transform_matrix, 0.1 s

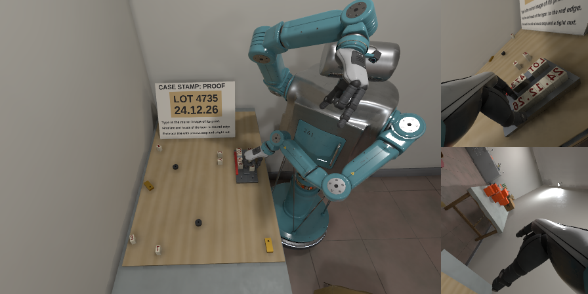R 444 66 584, 43 -12 -89, 76 58 29, 72, tips 15 -12 123, 16 105 124, 6 44 75. L 303 -206 49, -2 0 -100, -68 73 1, 21, tips 15 -22 125, 15 -72 126, 7 -43 74. Base. Camera 940 154 925, -53 -46 -72, -64 76 -1
right matrix: -0.477 0.764 0.435 0.444 0.809 0.575 -0.122 0.066 -0.344 0.293 -0.892 0.584; gripper: 0.072; thumb: 0.015 -0.012 0.123; index: 0.016 0.105 0.124; middle: 0.006 0.044 0.075
left matrix: -0.734 -0.679 -0.019 0.303 -0.679 0.734 -0.004 -0.206 0.017 0.010 -1.000 0.049; gripper: 0.021; thumb: 0.015 -0.022 0.125; index: 0.015 -0.072 0.126; middle: 0.007 -0.043 0.074
base: 0.000 0.000 0.000

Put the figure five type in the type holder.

right matrix: -0.461 0.777 0.428 0.445 0.818 0.559 -0.133 0.059 -0.343 0.289 -0.894 0.579; gripper: 0.063; thumb: 0.015 -0.004 0.124; index: 0.016 0.097 0.125; middle: 0.006 0.044 0.074
left matrix: -0.734 -0.679 -0.019 0.304 -0.679 0.734 -0.004 -0.206 0.017 0.010 -1.000 0.058; thumb: 0.016 -0.022 0.125; index: 0.015 -0.071 0.126; middle: 0.007 -0.043 0.073
